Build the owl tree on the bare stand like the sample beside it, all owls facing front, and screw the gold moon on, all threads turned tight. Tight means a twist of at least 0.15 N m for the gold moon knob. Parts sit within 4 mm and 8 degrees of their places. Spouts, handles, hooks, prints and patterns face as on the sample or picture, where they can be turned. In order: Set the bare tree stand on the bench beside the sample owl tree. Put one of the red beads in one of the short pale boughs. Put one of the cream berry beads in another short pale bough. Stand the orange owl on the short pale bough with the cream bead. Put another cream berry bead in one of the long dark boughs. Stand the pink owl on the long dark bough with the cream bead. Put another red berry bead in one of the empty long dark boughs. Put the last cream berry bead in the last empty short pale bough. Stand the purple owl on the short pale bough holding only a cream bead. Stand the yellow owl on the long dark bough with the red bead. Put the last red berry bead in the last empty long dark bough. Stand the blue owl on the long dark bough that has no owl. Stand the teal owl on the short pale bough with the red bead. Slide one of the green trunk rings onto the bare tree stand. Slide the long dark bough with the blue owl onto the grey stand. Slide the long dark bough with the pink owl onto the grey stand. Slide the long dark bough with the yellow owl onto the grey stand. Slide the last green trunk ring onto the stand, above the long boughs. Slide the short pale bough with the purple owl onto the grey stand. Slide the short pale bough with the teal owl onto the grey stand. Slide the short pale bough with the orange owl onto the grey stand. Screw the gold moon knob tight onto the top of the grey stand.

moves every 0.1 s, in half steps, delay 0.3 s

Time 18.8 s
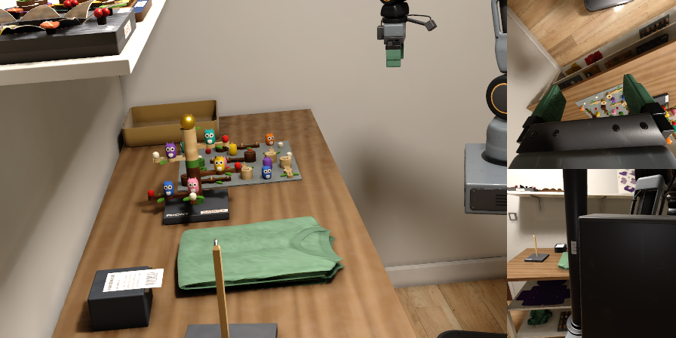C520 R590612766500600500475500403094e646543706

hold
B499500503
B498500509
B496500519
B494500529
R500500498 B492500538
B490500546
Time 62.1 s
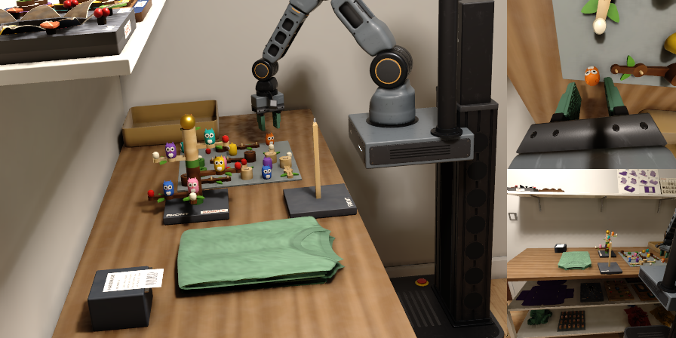C520 R498673829500600499406500465040e549558811

hold
R498528500500510500500
R496552501500518500500
R496550503500514500500
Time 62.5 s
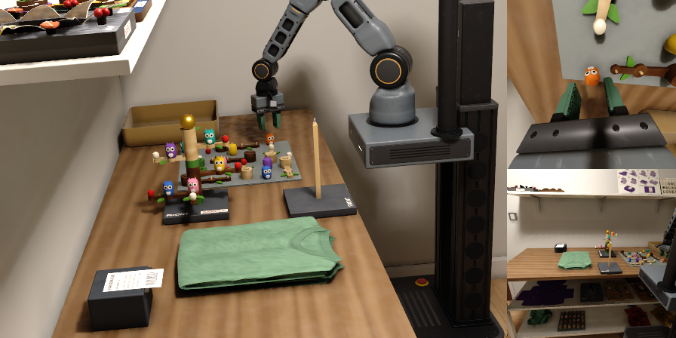C520 R498673829500600500406500465040e549557811

R498532500500504500477
R500516500
hold
hold
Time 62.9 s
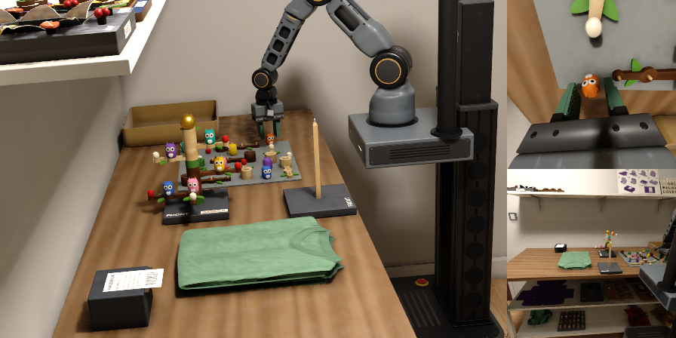C520 R497682829500600500404500473040e543563813

R502500500
hold
hold
hold
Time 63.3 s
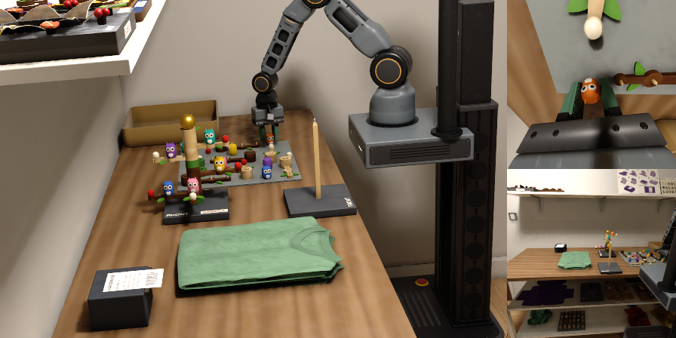C520 R498683829500600500404500473027e543563814

R501478484500506500500
R501456461500512500500
R500454433500528500500
R500464413500546500500
R500474402498552500500
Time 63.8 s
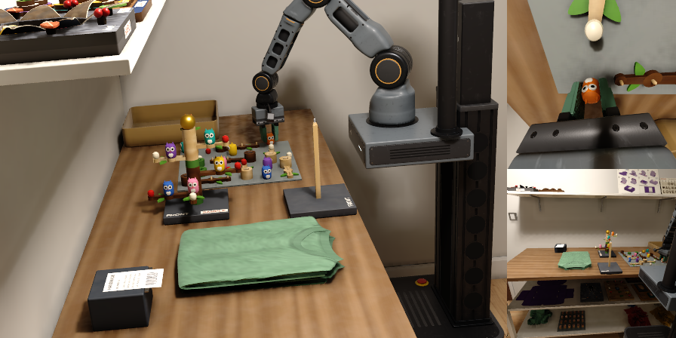C520 R498682828500600500403500475026e544562812

R501484404498550500500
R500504431498532498500
R499518462498514500500
R499516484
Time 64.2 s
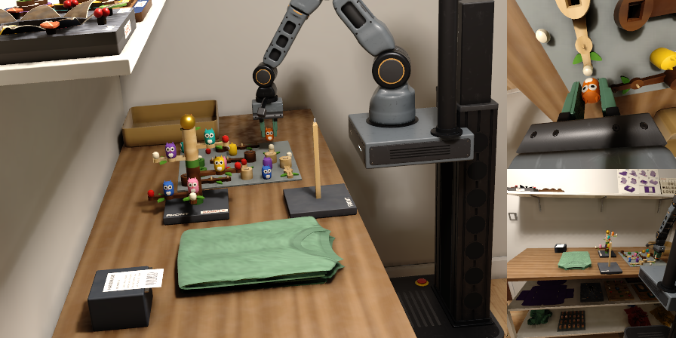C520 R498673810500600501400500504026e549556802

R501506496500502500500
hold
hold
hold
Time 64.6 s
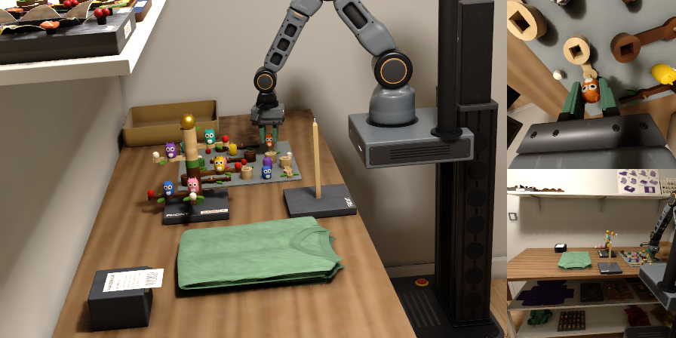C520 R498675800500600500402500520026e548556798

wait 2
R500512500500496500500
R502522500500492500500
R502522500500494500500
R502518500
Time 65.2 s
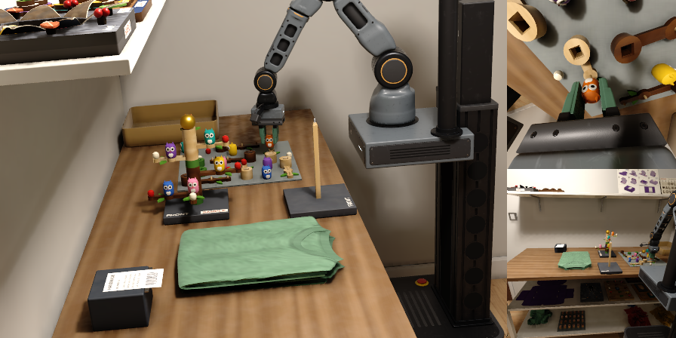C520 R498676800500600500402500519026e547557798

R500516500
R498518500
R498520500
R500516500
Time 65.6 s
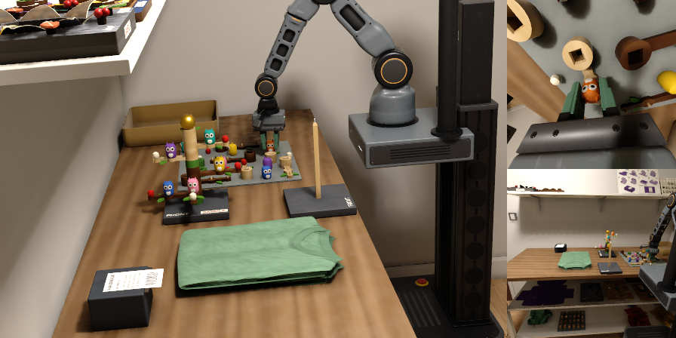C520 R498680800500600500401500516026e544559798

R500516500
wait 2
R500508500
R500502500500500500511
R500500500
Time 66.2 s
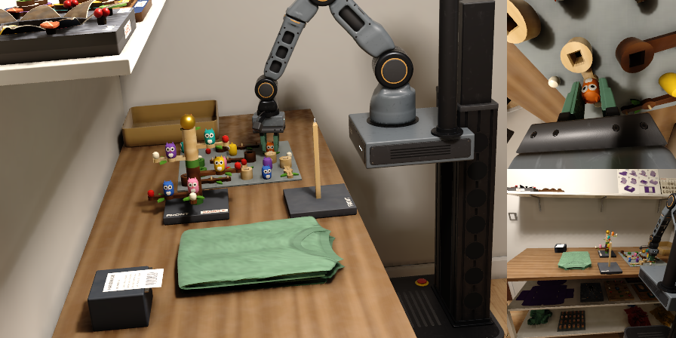C520 R498681800500600500401500516026e543560798

hold
hold
hold
hold
